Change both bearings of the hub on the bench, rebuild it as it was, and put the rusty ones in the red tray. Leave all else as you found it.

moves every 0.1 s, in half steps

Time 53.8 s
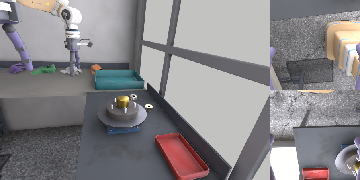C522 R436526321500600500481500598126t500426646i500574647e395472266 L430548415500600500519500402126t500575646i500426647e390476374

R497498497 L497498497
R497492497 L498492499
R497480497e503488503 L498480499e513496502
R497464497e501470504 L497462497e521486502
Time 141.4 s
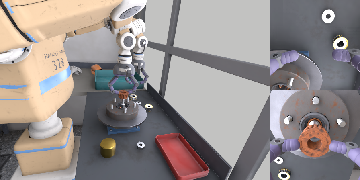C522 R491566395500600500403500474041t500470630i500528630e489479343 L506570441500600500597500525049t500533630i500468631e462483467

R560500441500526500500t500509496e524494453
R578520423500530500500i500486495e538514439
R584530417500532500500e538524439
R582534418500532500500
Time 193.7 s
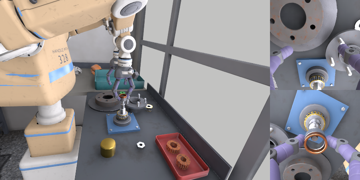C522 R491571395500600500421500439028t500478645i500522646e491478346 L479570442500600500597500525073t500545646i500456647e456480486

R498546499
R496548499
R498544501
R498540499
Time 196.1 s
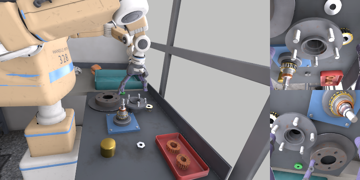C522 R502567409492598515411500454126t500427647i500574647e492482347 L505580444510592462597500525126t500575646i500426647e455497500

R548526557526526509500t500498499
R530538537521524506500
R516544520518520505500
R509546510516516504500
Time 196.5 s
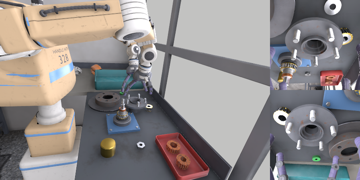C522 R510575419489594533404499471126t500426646i500574647e495492347 L505580444510592462597500525126t500575646i500426647e454497500

R506540505513512502500
R501526502
hold
hold
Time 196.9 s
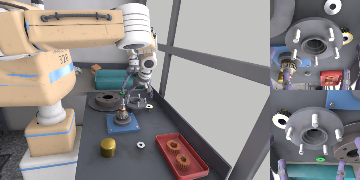C522 R511580419490592537403500475126t500426646i500574647e497498344 L505580444510592462597500525126t500575646i500426647e454497500

hold
R498508499 L497510497
R497524497 L497524497
R497540497 L498540494
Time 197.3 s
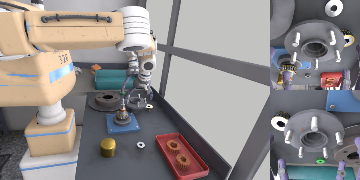C522 R511583419490592537403500475126t500426646i500574647e497500344 L505584443510592463597500525126t500575646i500426647e455498500

R498548499 L498550494
R497548503 L498548494
R495540506 L498540494
R495524510 L500524487
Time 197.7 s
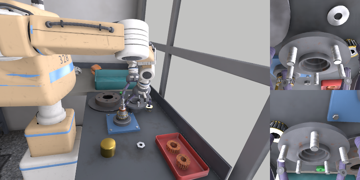C522 R510593420490592537403500474126t500426646i500574647e497506346 L505593442510592462597500525126t500575646i500426647e456505498

R494512514 L501512483
R493504510 L502504485
hold
hold
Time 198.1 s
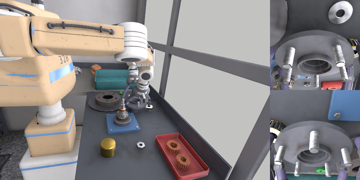C522 R510594422490592537403500475126t500426646i500574647e496508349 L506595440510592462597500525126t500575646i500426647e458506496

hold
Rt500505500i500495500 L496496501t500495500i500505500
R499494498t500506500 L496494501
Ri500495500 Lt500495500i500505500
R498496499t500504500i500496500 Lt500496500i500502500
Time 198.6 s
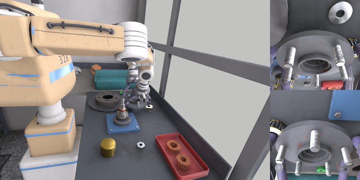C522 R510594422490592537403500475121t500431646i500569647e496507348 L505594440510592462597500525123t500570646i500430646e457506497

Rt500503500i500496500 Li500499500
Rt500499500i500499500 Lt500497500i500499500
Rt500512504i500480504 Lt500495502i500512503
Rt500527504i500459502 Lt500481504i500535504
Rt500539502i500443497 Lt500467503i500554500
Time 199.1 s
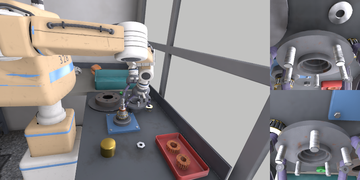C522 R510594422490592537403500475115t500433647i500565647e497507348 L505594440510592463597500525118t500567647i500433647e457506497

R498498501 Lt500463502i500557498
Rt500539500i500444495 Lt500462501i500557497
Ri500443495 Li500557496
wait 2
L499498496498500501500
hold
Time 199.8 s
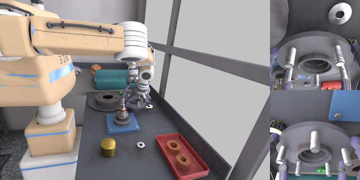C522 R510594422490592537403500475112t500435647i500564647e497507348 L505594441510592463597500525114t500565648i500434647e457506497

hold
R495498510 L500498487
R492496515 L503496482
R492490515 L503488482
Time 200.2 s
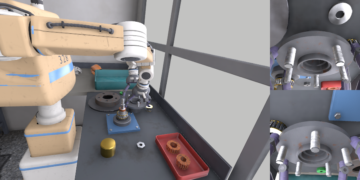C522 R510594422491593536403500475113t500435647i500564647e496507349 L505594441510592463597500525114t500565647i500434647e457506496

R492480515 L503480482
R492468515504500501500 L503466482
R491452513 L501452481e502468493
R488438510 L498436478e501460496
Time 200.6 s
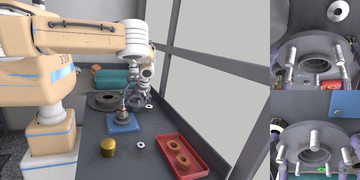C522 R510590422490593536403499475113t500435647i500564647e496505348 L506591441509593464597500525114t500565647i500434647e457503497

R485428504 L496428472e500464492
R482420495 L493418462
R479416485 L488416453
R476412476e498446463 L486410444
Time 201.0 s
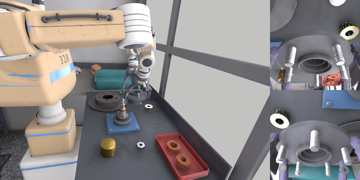C522 R508578419490593536403500475113t500435647i500564647e497497343 L504578437509593464597500525114t500565647i500434647e456495496

R475410470 L482408439
R472410467 L481408435
R471414465 L480414433
R466430456 L476430424496498499500
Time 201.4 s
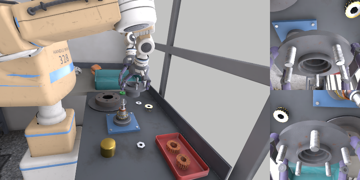C522 R504562409491593536403500475113t500435647i500564647e496486331 L500563428509593464597500525114t500565647i500434647e456486493

R463444446 L473442414
R462462440504498501500 L469460409
R462478442 L469476409
R465486450 L472484419
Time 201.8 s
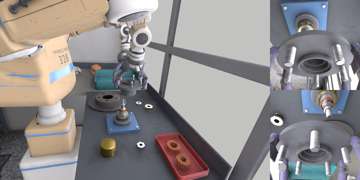C522 R498556395490593536403500475113t500435647i500564647e494484316 L493556413510593464597500526114t500565647i500434647e457482484

R468488463 L478486431
R475488478 L484486446
R481488491502498499500 L488486460
R487488504 L496486472
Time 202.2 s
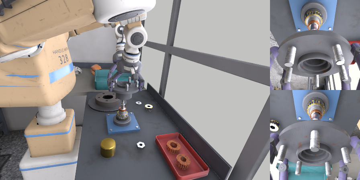C522 R494556386490593536403499475113t500435647i500564647e492484308 L490556405509593464597500526114t500565647i500434647e459482478

hold
hold
hold
R492498517 L500496485
R492510517506498498500 L500508485
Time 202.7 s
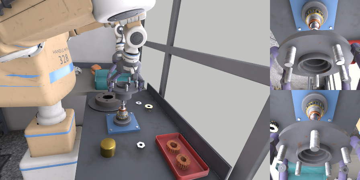C522 R494557386490593536403499475113t500435647i500564647e492485307 L489557404509593464597500526114t500565647i500434647e459483478

R492524517 L500522485495498497500
R492534517e509520510 L500532485e508520493
R492542517 L500540485
R493544519 L502542487
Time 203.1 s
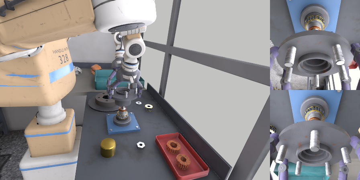C522 R494565386490593536403500474113t500435647i500564647e493489308 L489566404510593464597500526114t500565647i500434647e460487478

R492544517 L502542485
R492540517 L502538485
R492530517 L502528485
R492520517 L502518485
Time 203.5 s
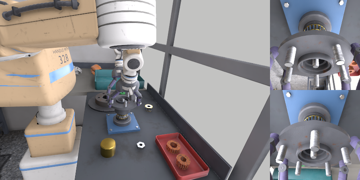C522 R494576386490593536403500474113t500435647i500564647e495495309 L489576404510593464597500526114t500565647i500434647e462494477

R492514517 L502512485
R492514517 L502512485
R492514517 L502512485
R494514516 L502512485
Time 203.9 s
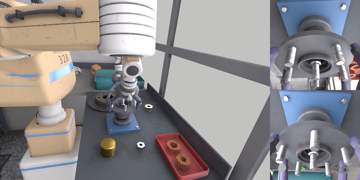C522 R494581386490593536403500474113t500435647i500564647e496499309 L489581404510593464597500526114t500565647i500434647e463497477

R492512517 L502510485
R492508517 L502508485
R492500517 L501500483
hold
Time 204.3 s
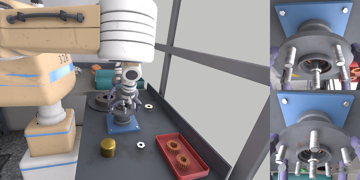C522 R494584386491593536403500474113t500435647i500564647e496501309 L489584404510593464597499526114t500565647i500434647e463500477

hold
Rt500519502i500471502 Lt500481503i500530503
R493496512t500499500i500500501 L502494485t500499500i500500501
R497496503t500498500i500502500 L499494496t500502500i500498500
R501492489t500497500i500504500 L494492508t500504500i500497500
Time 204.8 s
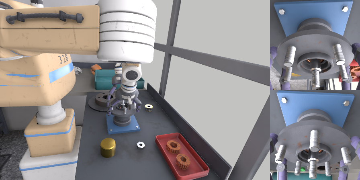C522 R494584386490592537403500474118t500432646i500567647e496501309 L489584404511592463597499526120t500567647i500431647e463500478

R501476483t500492500i500506500 L492476517t500508500i500496501
R502456485i500507500e491472484 L493456519t500507499i500496500
R500434492t500496500e490454486 L495434512t500504499
R499424496 L495424506
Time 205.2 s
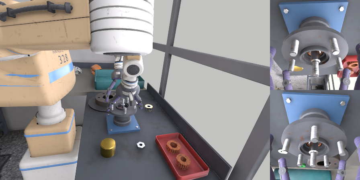C522 R494576383490592538403501474126t500424646i500574647e494496305 L488576407511592462596499526126t500575646i500427647e461495482

R499432498 L499432502
R499450498 L500448500i500499500
R498472501 L500472500
hold
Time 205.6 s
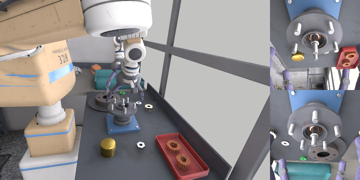C522 R495566382490592538403501474126t500425646i500574647e492490303 L489566407511592462596499527126t500575646i500426647e460489482

hold
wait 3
R497498503
L497498503
hold
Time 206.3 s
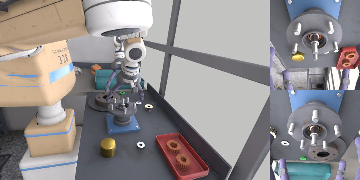C522 R495566383490592538404500474126t500425646i500574647e492490304 L489566407511592462596500526126t500575646i500426647e460489482

hold
hold
R488498516500502500500 L490498515500502500500
R478498533 L484498530e491494526
R464498556498504501500 L478500540500504500500
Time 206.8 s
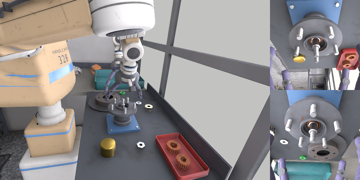C522 R492566387490592538403500475126t500425646i500574647e493490307 L487566411510592462597500526126t500575646i500426647e459488485

R455498574500508500500 L477500544500506500500
R447500584500510500500 L471504556500506500500
R444500587500508500500 L467508566501506502500
R441502592500508500500e506494605 L468510561501506502500
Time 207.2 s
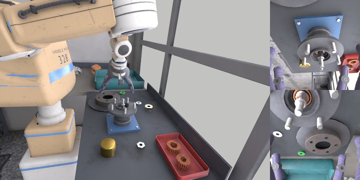C522 R483566402492592538402500480126t500425646i500574647e496489324 L482567421509592462598500522126t500575646i500426647e455489496

R443502590502510499500e497494603 L473512552500506500500
R448506580502510499500 L475516549500506500500
R457508567 L472524554500506500500
R467510549500504500500 L467536566500508500500
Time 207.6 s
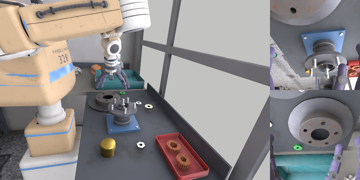C522 R472568420495592538401500486126t500425646i500574647e495489344 L476572434507592461599500517126t500575646i500426647e450492506

R473514537500504500500 L462546576500510500500
R477524534502504499500 L459548581500510500500e449526561
R475534536502506499500 L458552583502510501500e448528557
R479536529 L462548578502510501500e449528553
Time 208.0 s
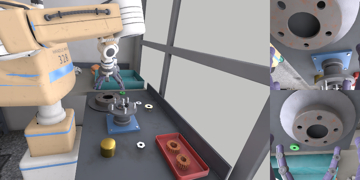C522 R468574428496592538401500490126t500425646i500574647e493492354 L468583451504592461600500510126t500575646i500426647e439498520

R483538522500504500500 L464546571502508499500
R487550518500506500500 L472534554500506500500
R483560522502506499500 L479522535500504500500
R485556519502506499500 L489510518
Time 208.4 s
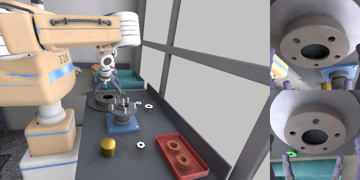C522 R465585433497592539400500493126t500425646i500574647e491500361 L463590461503592460600500506126t500575646i500426647e430503527

R489540512
R493520504
hold
hold
hold
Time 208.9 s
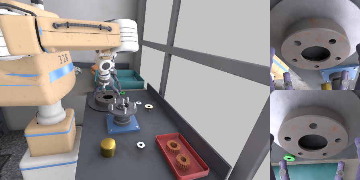C522 R464590435498592539400500494126t500425646i500574647e490505364 L463590462502592460600500506126t500575646i500426647e429503528

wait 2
R501498496 L500496494
hold
R501496496 L501496496
R499496496
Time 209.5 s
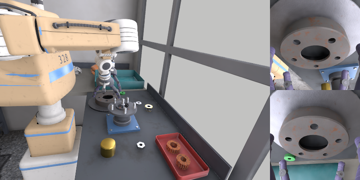C522 R464590434498592539400500494126t500425646i500574647e491505364 L463590461502592461600500506126t500575646i500426647e430503527

hold
hold
R499508496 L499508496
R499522496 L501522496
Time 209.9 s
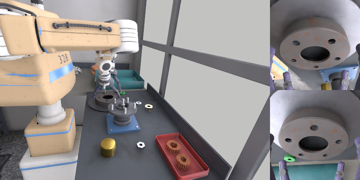C522 R464591434498592539400500494126t500425646i500574647e491505363 L463591461502592460600500506126t500575646i500426647e430503527

R499536498 L500536494
R501542502 L500542492
R498534509e493518512 L500532485502500499500
R497518518e490508517 L500516477
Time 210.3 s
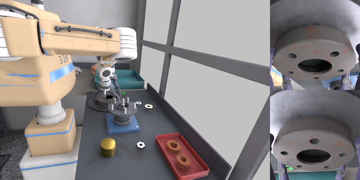C522 R464599436498592539400500494126t500425646i500574647e490510365 L464599459502592461600500505126t500575646i500425647e433508525

R496506522 L500506473
R497500520 L500502473
R498498515t500502500 L500498479i500504501
R496496509t500504501i500496501 Lt500497501i500507503
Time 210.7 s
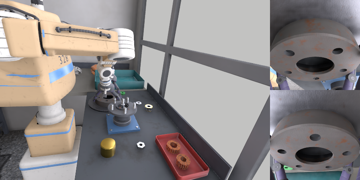C522 R464599439498592538400500494126t500422645i500578645e488511368 L464600456502592462600500506126t500578645i500420644e436510523

Rt500505502 Li500509503
Rt500505502i500493502 Lt500495502i500511504
Rt500510504i500487505 Lt500491503i500517506
Rt500526507i500463508 Lt500475507i500538509
R497494503t500542507i500439505 L502494491t500458507i500562506
Rt500549506i500428501 Lt500451506i500573502
R497494505t500549505
Rt500548505i500428500
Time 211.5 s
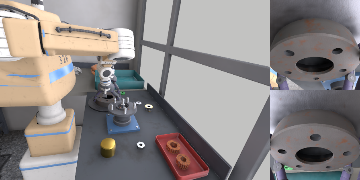C522 R464600439498592538400500494126t500425646i500576645e488511368 L464600456503592462600500506126t500574646i500422644e436510523

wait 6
R495494510 L500494485
R494492514 L499494482
R494486514 L499486482
R494476514 L499476482
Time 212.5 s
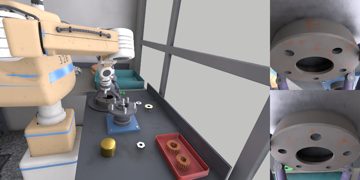C522 R464599439498593538400500494126t500425645i500576645e488511369 L464600456503593462600500506126t500574646i500422644e436510523

R494462514 L501464481e508474493
R496448514 L501448481e505466496
R496434509 L502434477
R497424505 L505426474
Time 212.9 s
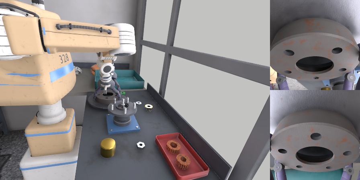C522 R465595439498593537400500494126t500426645i500576645e488506368 L464595456502593462600500506126t500574646i500422644e436505523

R504414499 L511416466
R510408491504498501500 L513410459496498499500
R514404483504496501500 L517406451
R516402477 L519404444498496501500
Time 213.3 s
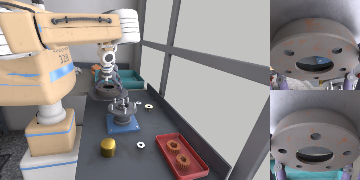C522 R467579434497593537400500493126t500426646i500576645e491497362 L466579451503592462600500508126t500574646i500422644e437496522

R520408469504496501500 L523408437e529442458
R526418459504496501500 L529418427498496499500e533446451
R533436449502494499500 L535438415498494499500
R537454441502492499500 L538456408498492499500
